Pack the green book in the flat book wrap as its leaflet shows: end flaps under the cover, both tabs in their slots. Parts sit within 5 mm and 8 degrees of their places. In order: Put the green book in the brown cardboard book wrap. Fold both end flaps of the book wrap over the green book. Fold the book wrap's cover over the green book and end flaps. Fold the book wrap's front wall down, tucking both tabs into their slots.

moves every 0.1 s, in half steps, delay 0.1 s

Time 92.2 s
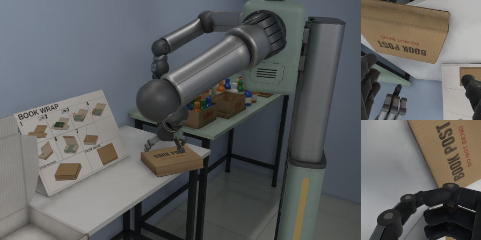C520 R483645638502598479512479403000t500501645i523511609m500512608r477511608e533544697 L491645584482572566411517457122t500570645i523431646m500431647r477431647e491568464

Lt500510496i500490496m500490496r500490496
Lt500508497
Lt500506497
hold
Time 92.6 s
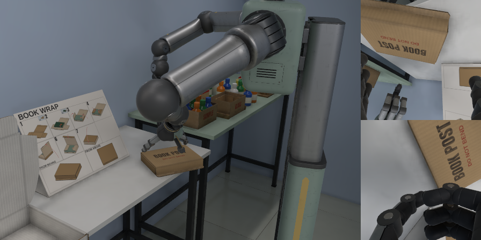C520 R483645638502598479512479403000t500501645i523511609m500512608r477511608e533544697 L491645583482573566411517457126t500580642i523420643m500420643r477420643e492568463

hold
hold
hold
hold
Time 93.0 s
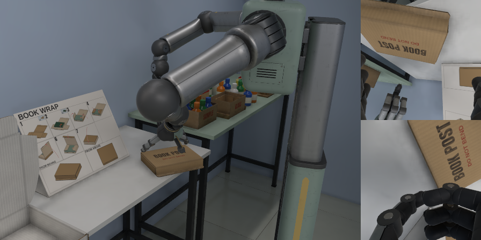C520 R483645638502598479512479403000t500501645i523511609m500512608r477511608e533544697 L491645583482572566411517457126t500582641i523419642m500419643r477419643e492568463

hold
hold
hold
hold
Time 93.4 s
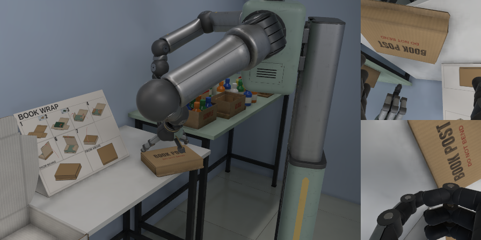C520 R483645638502598479512479403000t500501645i523511609m500512608r477511608e533544697 L491645583482572566411517457126t500583641i523419642m500419643r477419643e492568463

done
